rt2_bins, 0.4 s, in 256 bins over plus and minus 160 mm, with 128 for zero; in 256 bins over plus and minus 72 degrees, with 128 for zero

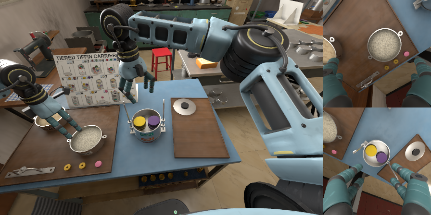R 489 -30 273, -5 -9 -100, 44 -90 5, 62, tips 18 -39 131, 19 39 131, -19 39 131, -19 -39 131. L 497 282 176, 0 0 -100, -74 -67 0, 112, tips 19 82 121, 19 -84 120, -19 -84 120, -19 84 120. Base. Head -15 48. Camera 130 -18 581, 64 -17 -75, -26 -97 0

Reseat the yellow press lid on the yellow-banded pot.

0 128 130 118 128 127 186 114 128 128 128 128 128 128 128 128 128 128 128 128 128 128 128 128 128 128 0 128 128 128 128 128 128 128 128 128 128 128 128 128 128 128 128 128
